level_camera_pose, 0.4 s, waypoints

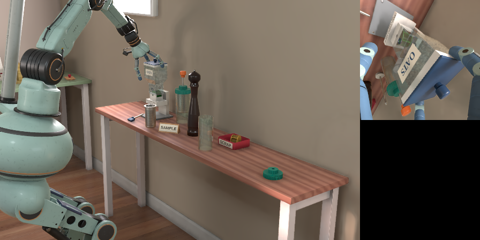R -141 393 2347, 46 83 31, 68 -56 48, 120, tips 0 -80 147, 55 26 147, -55 30 148. Base. Camera 649, 0 27 96, 100 0 0
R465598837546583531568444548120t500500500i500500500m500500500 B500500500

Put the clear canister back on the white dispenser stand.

R465603837546583531568444548105t500499500i485499500m518496500
